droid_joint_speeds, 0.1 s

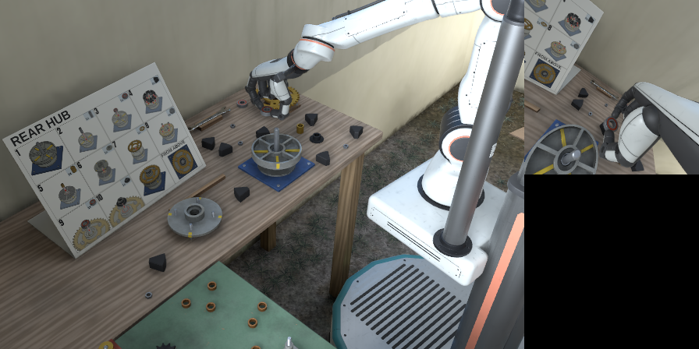R joints -34 -7 126 -45 34 46, 512 253 123, 5 2 -100, 99 11 5, 17, tips 24 40 154, 24 92 156, 9 64 89, -14 60 80, -31 59 73. Torso joints 394. Base. Camera -482 1052 957, 61 -47 -64, -62 -78 -1

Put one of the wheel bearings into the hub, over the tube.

[-0.64, -0.12, -0.04, -0.67, 1.08, 0.98, 0.99, 0.000, 0.000, 0.000, 0.000, 0.000, 0.000, 0.000, 0.000, 0.000, 0.000, 0.000, 0.000, 0.000, 0.000, 0.000, 0.000, 0.000, 0.000, 0.00]
